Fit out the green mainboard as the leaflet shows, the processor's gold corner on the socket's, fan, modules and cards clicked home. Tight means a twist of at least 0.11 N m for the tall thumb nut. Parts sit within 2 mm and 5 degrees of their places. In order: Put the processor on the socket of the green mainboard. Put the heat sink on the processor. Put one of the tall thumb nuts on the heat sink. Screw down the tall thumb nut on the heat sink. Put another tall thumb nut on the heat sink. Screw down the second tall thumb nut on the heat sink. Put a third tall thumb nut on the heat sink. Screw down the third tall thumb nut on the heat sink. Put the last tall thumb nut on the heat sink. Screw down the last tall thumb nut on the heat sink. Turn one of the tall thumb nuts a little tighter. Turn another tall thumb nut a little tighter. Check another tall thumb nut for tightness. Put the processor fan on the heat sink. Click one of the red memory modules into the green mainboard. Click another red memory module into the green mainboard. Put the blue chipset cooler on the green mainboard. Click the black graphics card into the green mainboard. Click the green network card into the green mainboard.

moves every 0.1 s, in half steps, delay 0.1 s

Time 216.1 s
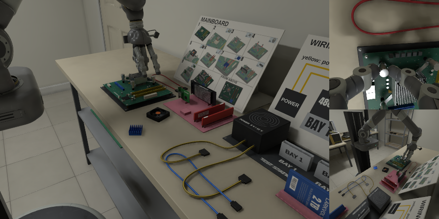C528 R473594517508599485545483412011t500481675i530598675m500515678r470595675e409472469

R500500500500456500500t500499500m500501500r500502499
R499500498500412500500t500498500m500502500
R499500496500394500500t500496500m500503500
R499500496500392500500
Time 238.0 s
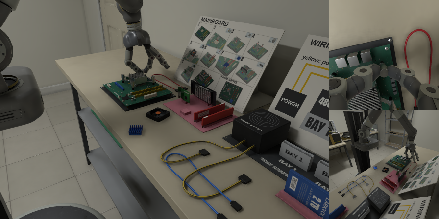C528 R473594517511599503596488524008t500482675i530603673m500514677r470604672e419463453

R500500500499548498500i500495502
R500498500500548500500i500498501r500496501
R500498500500548500500
R500498500500548500500i500498501
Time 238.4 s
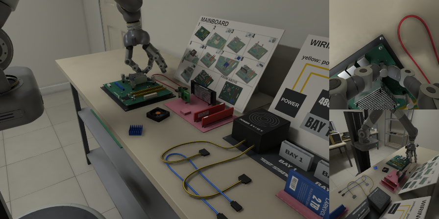C528 R473594517512599498599488488008t500482675i530597675m500514677r470597675e415464458

R500500500500548500500
R500500500500540500500i500498500
R500498500499522498500
Ri500499500
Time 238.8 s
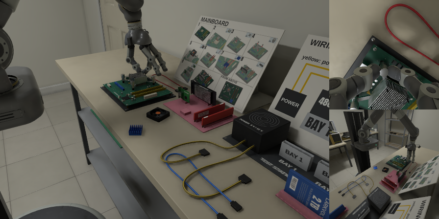C528 R473594517510599494589488455008t500482675i530596676m500514677r470594676e413466461

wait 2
Rt500517493m500473487
Rt500503499m500495498
Rt500499500i500501500m500501500
R503500503t500497500m500502500
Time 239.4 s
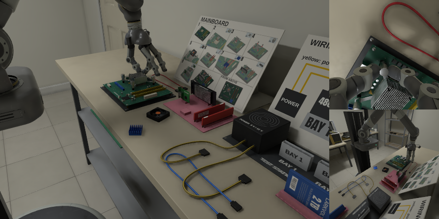C528 R472593517511599494587488452011t500481675i530595676m500515678r470594676e412466462

Rt500497500m500503500
Rt500495500i500505497m500506500r500506498
Rt500494500i500516491m500506500r500518491
Ri500522487r500520489
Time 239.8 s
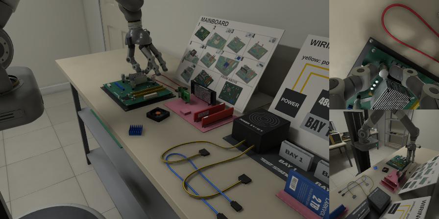C528 R473594517511599494587487452019t500477675i530598675m500520678r470598675e412467462

Rt500498500i500519488r500518488
Ri500513490r500514490
R499500498500484500500i500507494r500510492
R499500498500446500500r500507494
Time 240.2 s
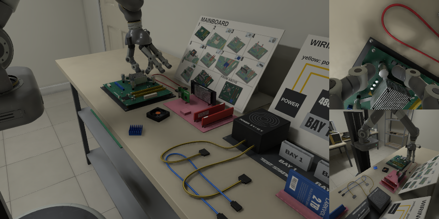C528 R473594517511599494588487454026t500474675i530619662m500523678r470620661e412467462

R499498498501416502500
R499500498501406502500i500505496
R501500497500406500500
R501500497500406500500
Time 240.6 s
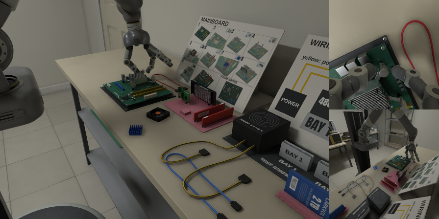C528 R473594517512599502598488516026t500474675i530623659m500523678r470624657e417464456

R500498500503422501500t500504500i500501499m500495500
R502498499503460501500
R499500498500490500500m500495500
Rt500504501m500495500
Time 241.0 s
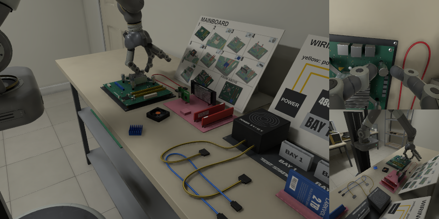C528 R473593517510599508581488558019t500477675i530625657m500519678r470624657e422462449

R500500500t500504500m500495500
Rt500504500m500495500
Rt500501500m500499500
Rt500509497i500497502m500486494r500498502
Rt500520491i500494505m500470484r500494505
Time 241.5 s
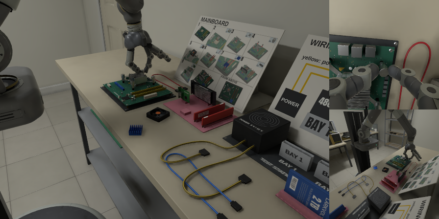C528 R473593517510599507581488557013t500480676i530625657m500516679r470624657e422462450

Rt500529485i500493506m500457473r500493506
Ri500492506r500492506
Rt500528486i500492506r500492506
R500498500500508500500i500492506r500492506
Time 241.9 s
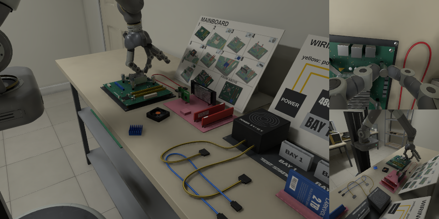C528 R473594517510599507581488557009t500482675i530618663m500514677r470618662e422462450

R500498500500526500500i500492505r500492505
R500498500500540500500i500492505r500492505
R500498500500546500500i500492505r500492505
R500498500500548500500i500492505r500492505
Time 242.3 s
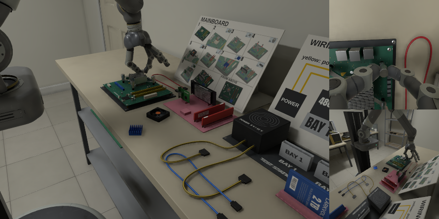C528 R473594517511599505590488542008t500482675i530608669m500514677r470608669e420462452

R499498503500548500500i500492505r500492505
R499498504500548500500r500493504
R499498504501548497500
R499498503499548498500
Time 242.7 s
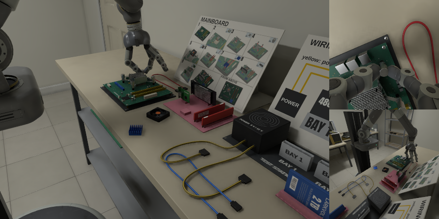C528 R473594517512599501599488507008t500482675i530599675m500514677r470599675e417464456

R501498502500548500500
R502498506502548499500
R502498506502548499500e495508515
R503498508500542500500
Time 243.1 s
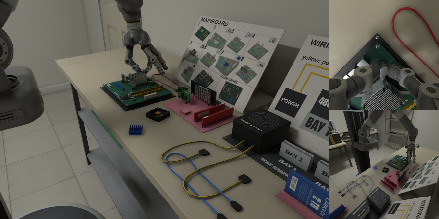C528 R473594517511599496595488470008t500482675i530598676m500514677r470597676e413465460

R503498509499522498500
hold
R505498507
hold
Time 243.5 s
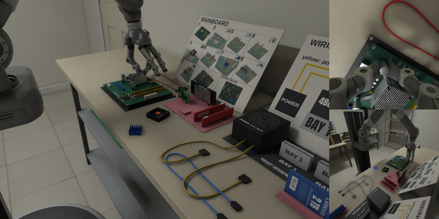C528 R472594516511599493587488453007t500483675i530598676m500514677r470597676e413466462

R501500502500500500500
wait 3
R500500500
hold
hold
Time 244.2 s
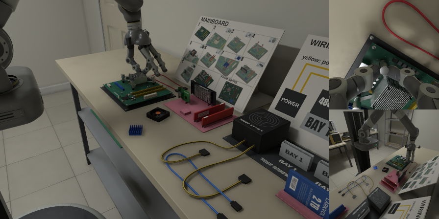C528 R472594516510599493587488453007t500483675i530598676m500513677r470597676e413466461

hold
R500500500
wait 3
Rt500523489m500462478r500499500
R503498503t500511496m500482492
R505498509502500499500t500499500m500500501r500501500
R505498509t500498500m500501500r500501500
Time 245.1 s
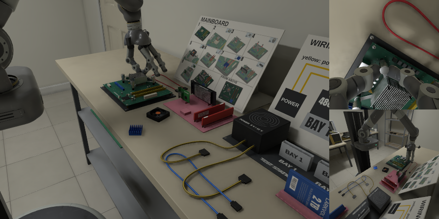C528 R472594516510599493587488453008t500483675i530598676m500514678r470596676e413466461

R505498509t500497500m500502500
Rt500497500m500503499
Rt500494500i500510494m500506499r500510494
Rt500493500i500515491m500507499r500518489
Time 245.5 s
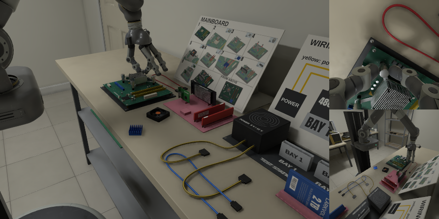C528 R473594518511599494587488453015t500479675i530598675m500518678r470598676e413466462

Rt500496500i500516490m500505500r500520487
Ri500515489r500515489
R499500498500498500500i500512490r500511491
R499500498500470500500i500510492
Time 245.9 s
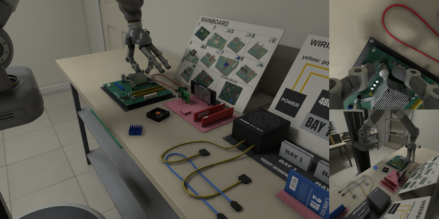C528 R473594518511599494587488453026t500474675i530616664m500523678r470618663e413466462

R499500498500432500500t500500501r500505496
R499498498500410500500
R501500497500406500500
R501500497500406500500
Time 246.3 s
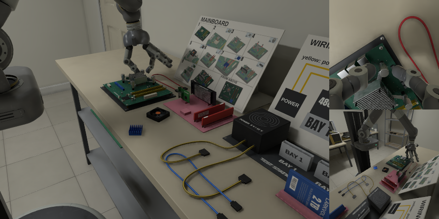C528 R473593517513599501599487504026t500474676i530624657m500523678r470624657e416464457

R499500498501408502500t500502500m500499501
R500500500501436502500t500506500i500500499m500496501
R502500499500474500500
R500500500t500506500i500501499m500494500
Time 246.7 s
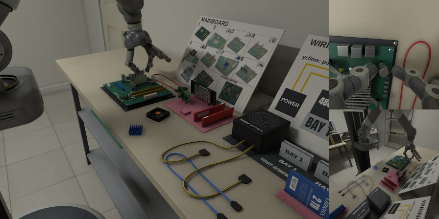C528 R473594517510599507581488557022t500477676i530623658m500522679r470624657e422462450

Rt500506500m500494500
Rt500501500m500494500
Rm500494499
Rt500509496i500498502m500488495r500499501
Rt500521491i500494505m500473486r500496504
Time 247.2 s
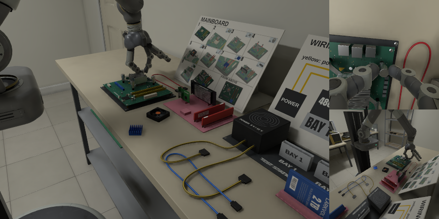C528 R473593517510599507581488557013t500479677i530625657m500516679r470624657e423462450

Rt500531485i500493506m500460476r500493506
Rt500531484i500493506m500458474r500492507
Ri500492506r500492506
Ri500492506r500492506
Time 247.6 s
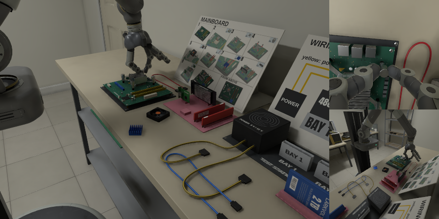C528 R473594517510599507581488557009t500482676i530619662m500515678r470619662e423462450

R500498500500514500500t500529485i500492506r500492506
R500498500500534500500i500492505r500492505
R501498502500546500500i500492505
R501498502500548500500
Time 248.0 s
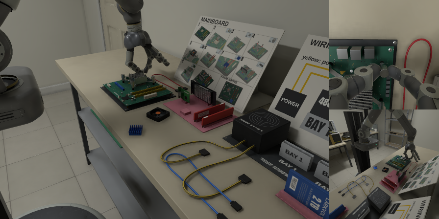C528 R473594517511599506588488546008t500483675i530610669m500514678r470610669e421462451

R500498500500548500500i500494503r500495502
R501498497500548500500r500494503
R501498497500548500500i500495502r500494503
R501498496499548498500i500495502m500458474r500493503
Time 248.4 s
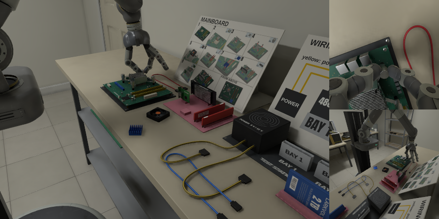C528 R472594518512599502599488512008t500483675i530602673m500515678r470602673e417463455

R502498493499548498500i500495502
R502498493500548500500
R501498491500550500500
R499498490498548501500
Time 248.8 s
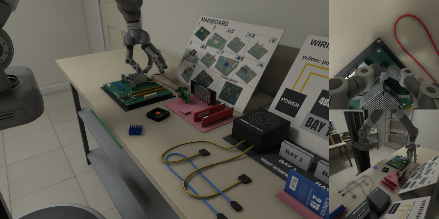C528 R473594519512599498596488475006t500484675i530596675m500514678r470596676e414465459

R498498488498534501500
hold
hold
R499498498500500500500
